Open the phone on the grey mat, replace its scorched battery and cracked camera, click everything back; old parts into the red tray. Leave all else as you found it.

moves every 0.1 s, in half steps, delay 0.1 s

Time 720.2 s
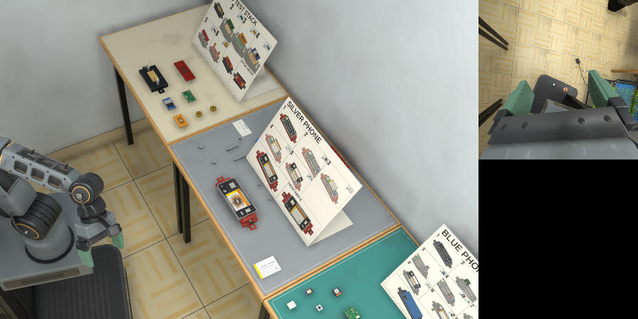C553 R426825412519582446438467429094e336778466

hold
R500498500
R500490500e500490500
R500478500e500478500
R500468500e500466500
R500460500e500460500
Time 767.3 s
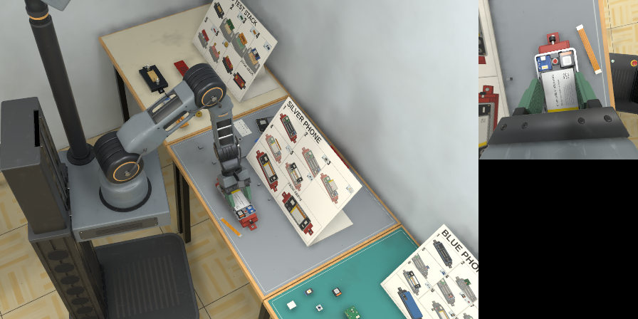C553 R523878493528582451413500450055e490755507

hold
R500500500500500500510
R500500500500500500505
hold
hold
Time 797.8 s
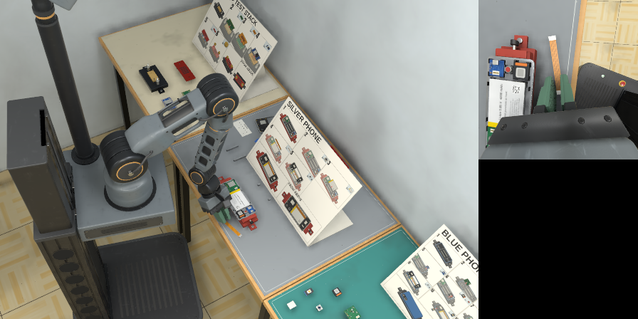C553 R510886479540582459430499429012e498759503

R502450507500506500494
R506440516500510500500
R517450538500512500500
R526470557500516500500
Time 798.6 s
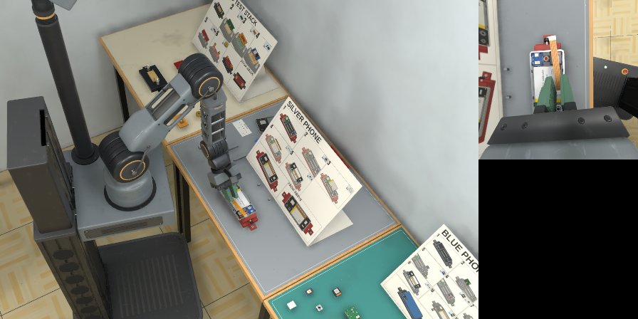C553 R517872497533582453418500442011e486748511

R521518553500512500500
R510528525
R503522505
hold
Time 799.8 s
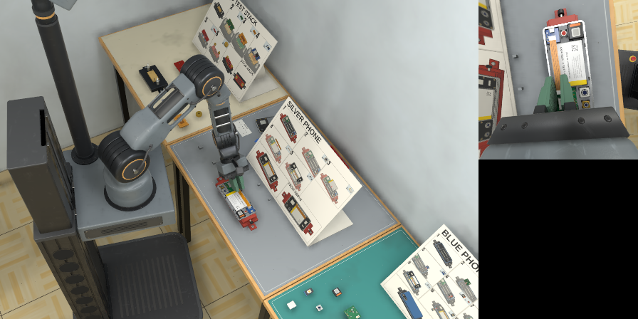C553 R521878506529582450414500449011e488755516

R500504500500500500506
hold
hold
R500498500
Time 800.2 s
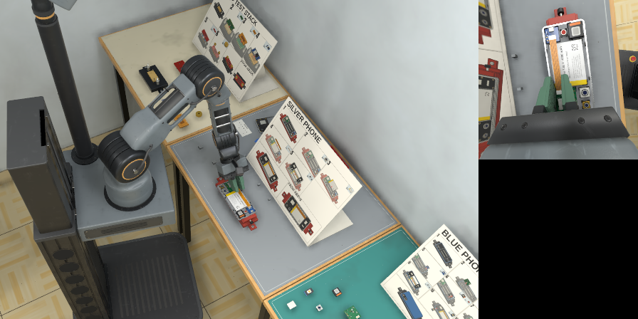C553 R521878506529582450414499449017e488755516

R502492499
R504484493500500500496
R509484482
R516488471500500500494
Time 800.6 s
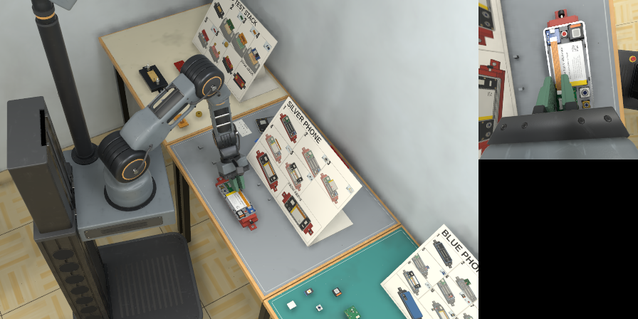C553 R522876505529582450414500449013e488753514

R522496464502502501500
R522500462502502501495
R516504469
R511504480
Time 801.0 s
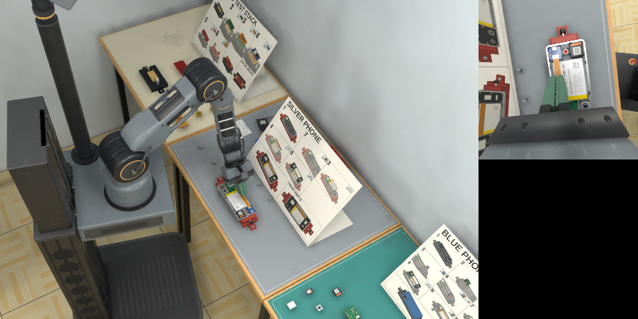C553 R526875498529582451414500449000e491753509

R507504489
R503502497
R500500500
hold
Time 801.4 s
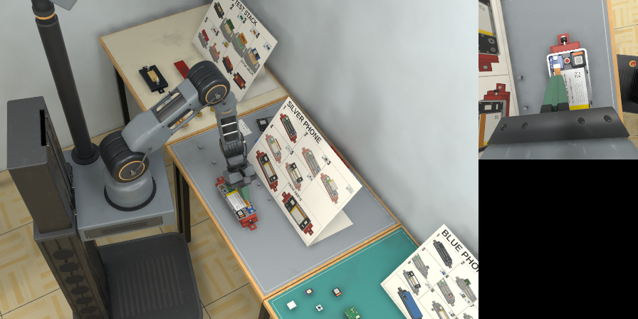C553 R527876496529582451414500449000e492753508

R500500500
R500504500
R500508500
R500508500
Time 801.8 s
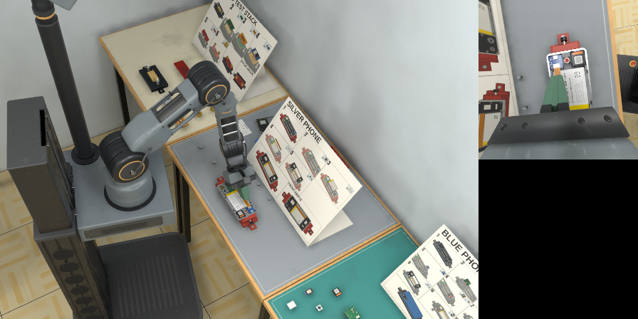C553 R527877496529582451414500449000e492754508

R501508498500502500500
R501510498
R501512498
hold
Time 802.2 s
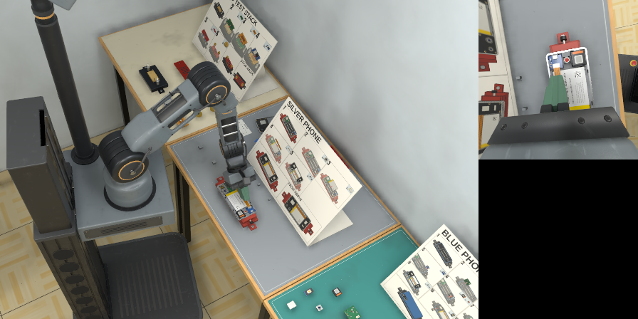C553 R527877496528582451413500450000e493755509

hold
R501492498
R501472502500498500510
R503460530500492500509
R502460565500482500521
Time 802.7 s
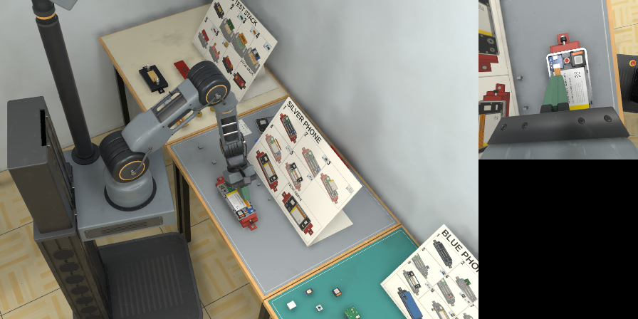C553 R527874496529582451414500449000e490751508

R504466594499474498500
R504472609499468498528
R505476615501464498500
R505478615500460500540
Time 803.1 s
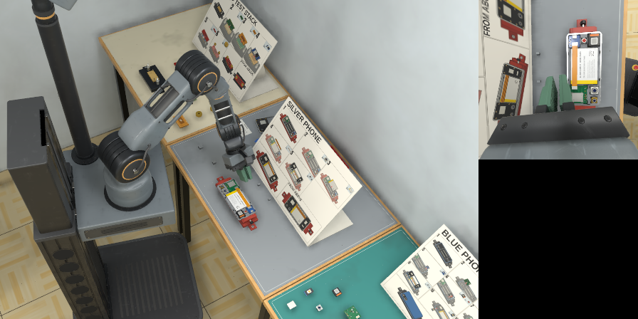C553 R528867516539581457425500433012e482748517

R505480613501460498534
R504482609501460498540
R507482607501460498500
R509484606501458498538
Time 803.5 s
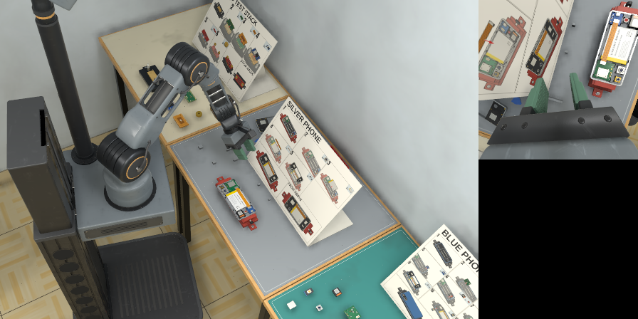C553 R529863540550581470447501415048e475749523

R514488605501458498500
R520492605501460498523
R528498605501460498500
R537504603500460500500
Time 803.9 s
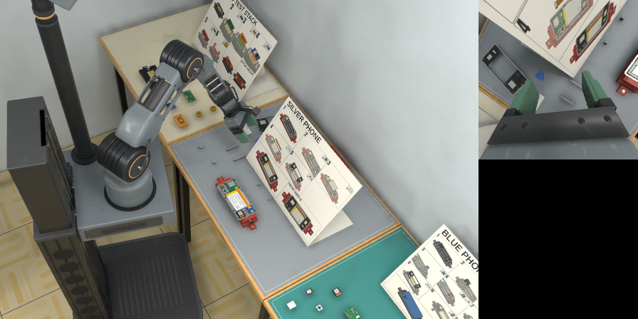C553 R532860562558580485474501403084e473753529

R551516598500460500500
R567526590501460498500
R581540575501462498500
R589546563501464498500
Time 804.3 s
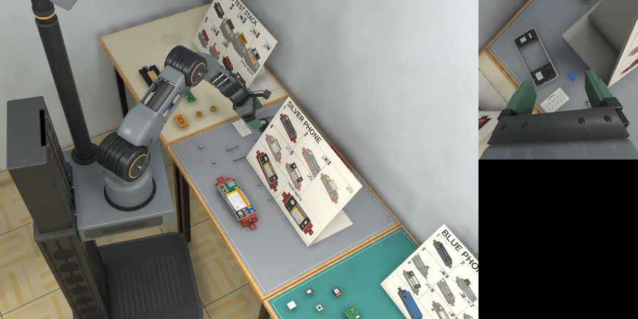C553 R543864582560580502503500400085e478766533

R586552552502470499500
R578552543502474499500
R556546529502482499500
R535536517501490498500
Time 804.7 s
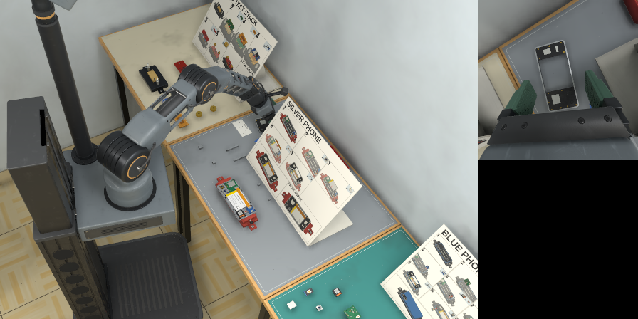C553 R559875592559579514523499403085e485786533

R517520507
hold
hold
hold
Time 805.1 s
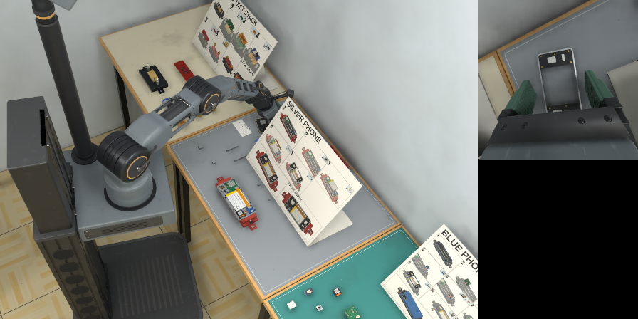C553 R562878593559579515526499403085e486791533

R502512501502498501500
R501524502
R499530502502498501500
R499524502
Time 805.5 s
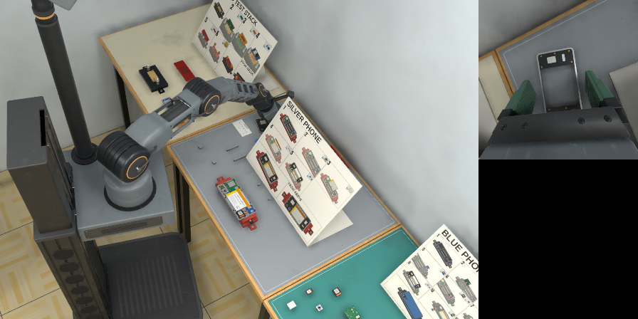C553 R563881594559579517527500404085e486795533

R500516500
R501508498
hold
hold
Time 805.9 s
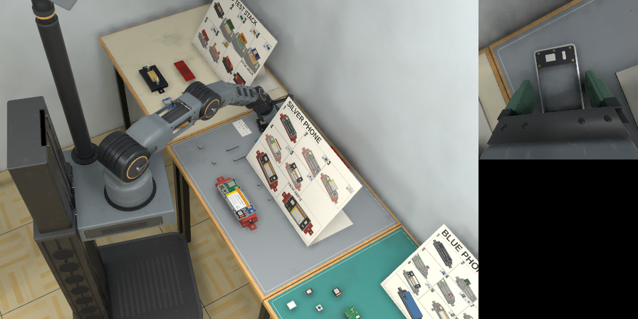C553 R562884594559579517527501404085e487797533

hold
R500500500500500500475
hold
hold
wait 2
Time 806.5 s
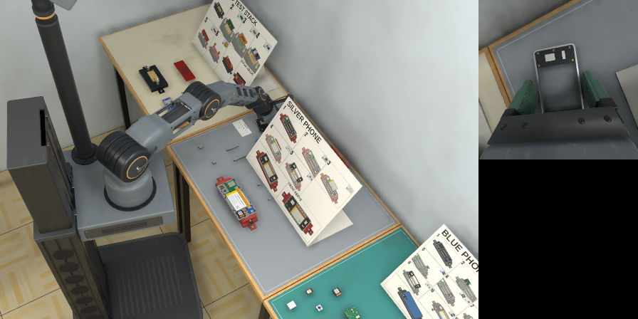C553 R562884594559579517527501404074e487797533

hold
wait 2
R500486500
R496468499
R477450492500506500500
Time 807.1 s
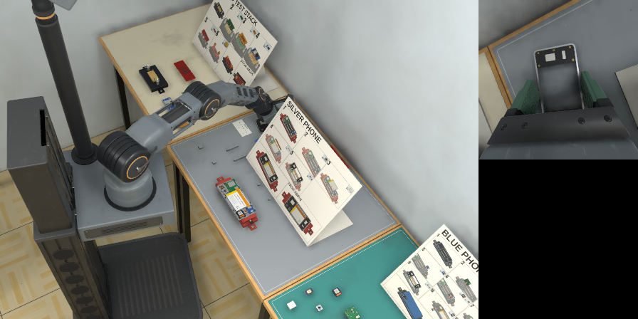C553 R562883594559579517527501404073e486793533

R454446479500514500500
R430446469500520500500
R412450458498526499500
R401460453498530501500
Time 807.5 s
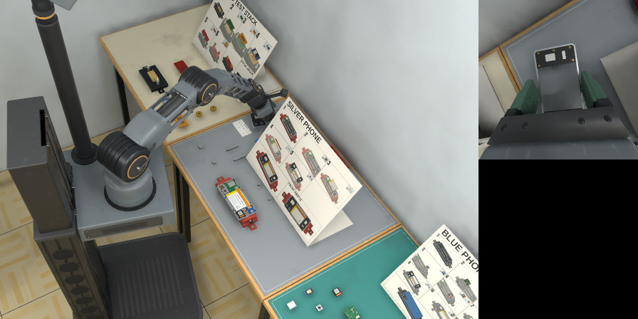C553 R552872589561579512517501402073e481773534

R396470448498532501500
R396478446500534500500
R397482442500538500500
R405488429498540499500
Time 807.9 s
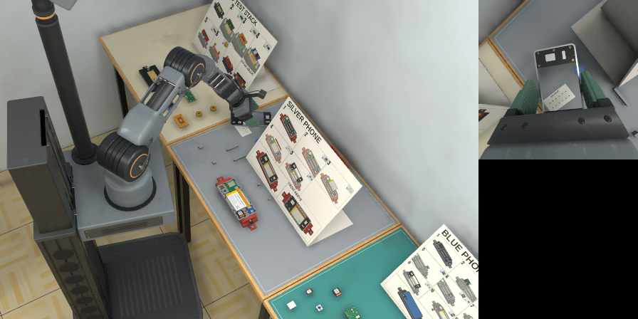C553 R531866579562579498495502400073e470759534

R419492415498540501500
R440496399499540502500
R457500387500542500500
R477506382498542499500
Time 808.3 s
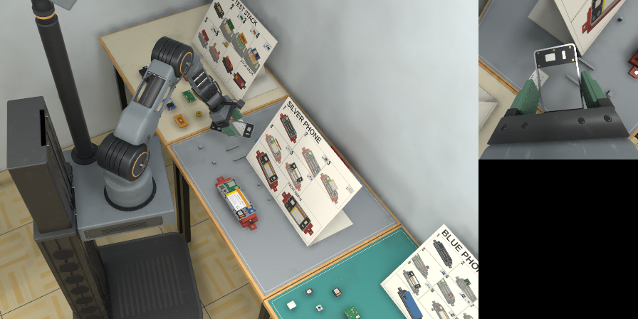C553 R515864561558579482468502405073e466751532

R492510380498542499500
R503512379498542499500
R511512381500540500500
R517512382500538500500
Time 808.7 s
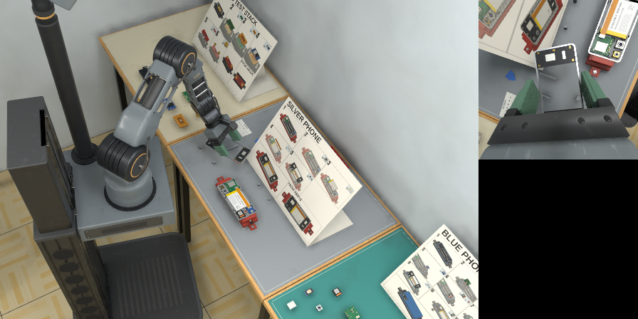C553 R514866537551579465442502419073e471748526

R520512383500538500500
R520514385500536500500
R520514385500532500500
R518516393498528499500
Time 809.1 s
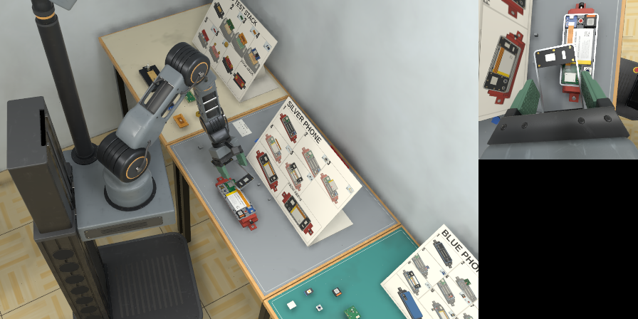C553 R519869513540579454423502437073e482748517

R517520403498524499500
R511528435500516500500
R506530469500508500500
R502522492
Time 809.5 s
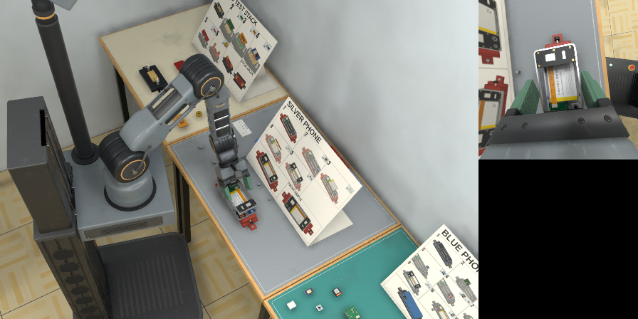C553 R522874496533579448414502449073e490752511

hold
R500500500500500500500
hold
R499500502
R499504502499500502500
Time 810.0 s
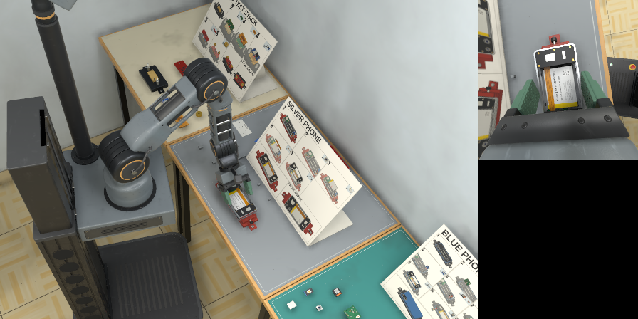C553 R522876495532579447414502449073e490753511

R500506500499502502500
R500506500499502502500
R500506500
R500508500
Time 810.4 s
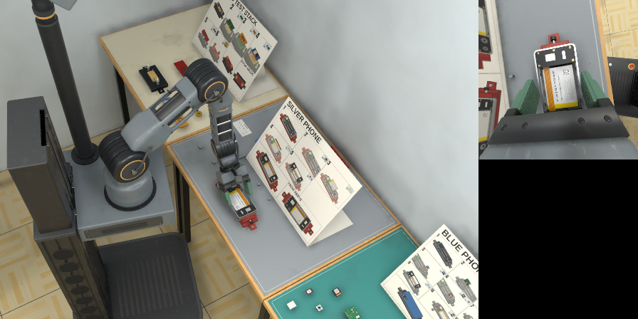C553 R522877495531579447413500450073e491754512

R501508498
R501508498
R501510498
R502514499
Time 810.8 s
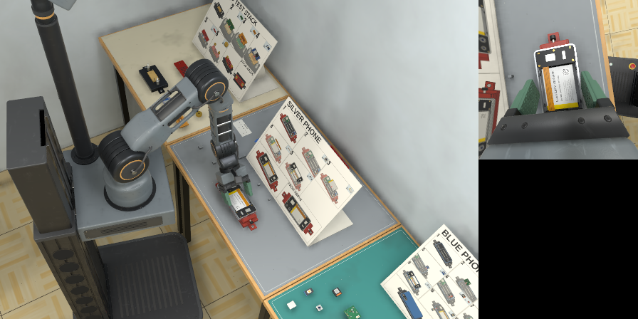C553 R522878495531579447413501450073e491755512

R502516499
R502518499
R503520497
hold
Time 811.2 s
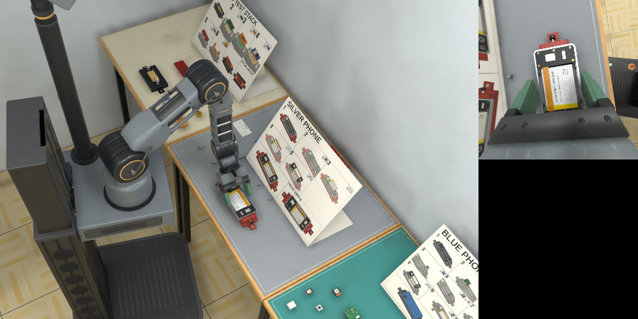C553 R522878495531579447413500450073e492756512

hold
R502508499
R500500500500500500510
R500500500500500500508
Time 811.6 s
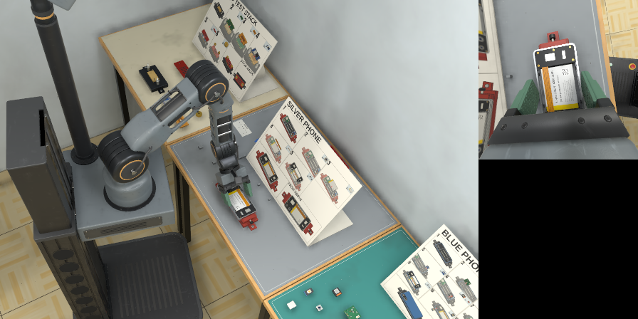C553 R522878495531579447413501450073e491756512

hold
hold
R500496500
R500486500
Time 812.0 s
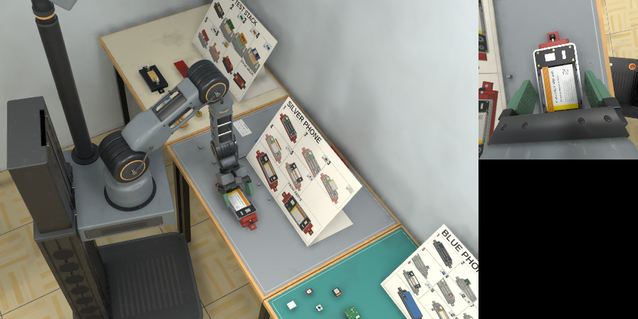C553 R522879495531579447413501450082e491756512

R500472500500500500509
R499458502
R499446504500500500513
R492438514
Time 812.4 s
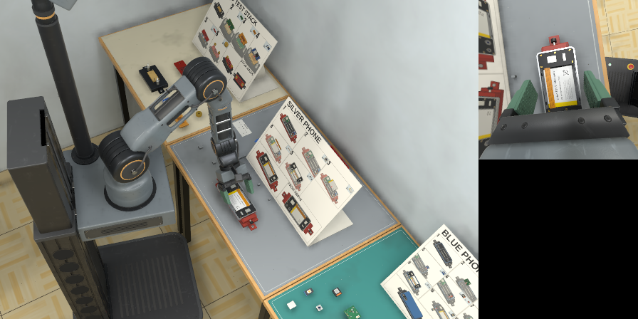C553 R522872495531579447413501450088e487748510

R485436525
R478442536
R478450538
R484464529
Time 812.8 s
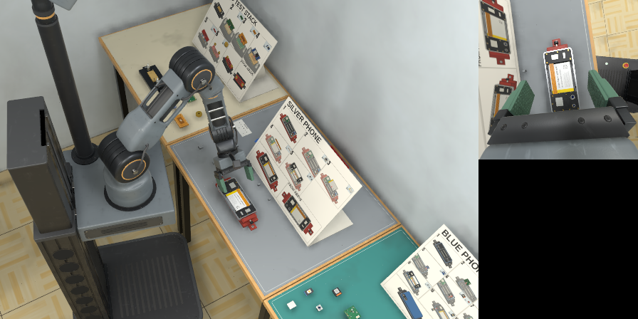C553 R518859501531579447414501450094e478739509

R489476520
R495490511
R497498503
hold
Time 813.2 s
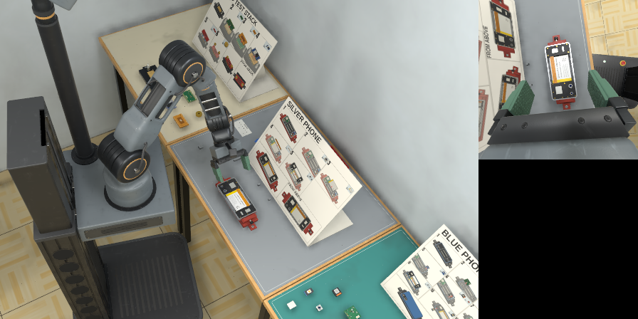C553 R516855505531579447413501450094e475737510

hold
hold
hold
hold
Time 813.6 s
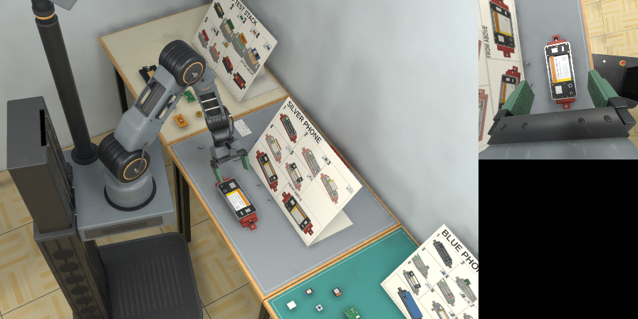C553 R516855505531579447413500450094e475737510

hold
hold
hold
hold
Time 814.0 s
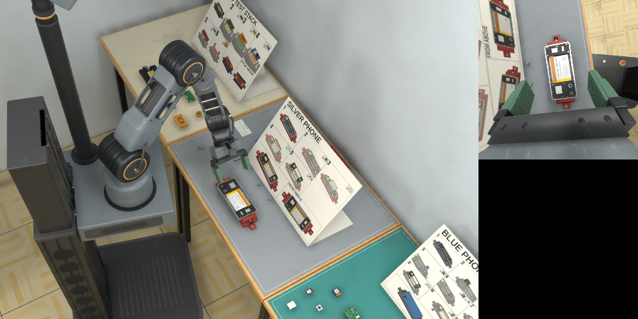C553 R516855505531579447413500450094e475737510

done
